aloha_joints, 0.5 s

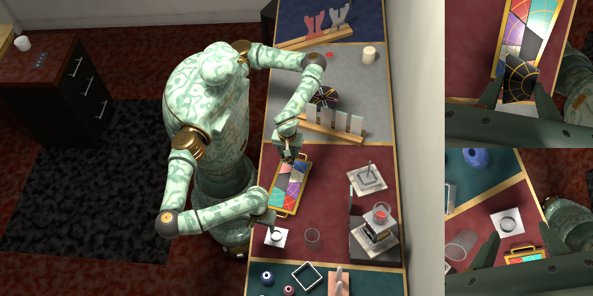R joints 114 78 -104 123 -122 106 -83, 403 -359 126, 1 0 -100, -100 -7 -1, 65. L joints 108 4 -89 100 134 -110 50, 391 -54 167, -1 1 -100, -99 -14 1, 51. Torso joints 271. Base. Camera 801 -943 1635, -37 46 -81, 89 43 -17
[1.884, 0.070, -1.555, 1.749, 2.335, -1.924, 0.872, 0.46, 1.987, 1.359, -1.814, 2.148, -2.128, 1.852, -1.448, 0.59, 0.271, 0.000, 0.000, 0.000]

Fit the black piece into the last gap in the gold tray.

[1.621, -0.071, -1.645, 1.645, 2.023, -1.834, 0.804, 0.40, 1.983, 1.358, -1.816, 2.147, -2.127, 1.846, -1.446, 0.59, 0.272, 0.000, 0.000, 0.000]
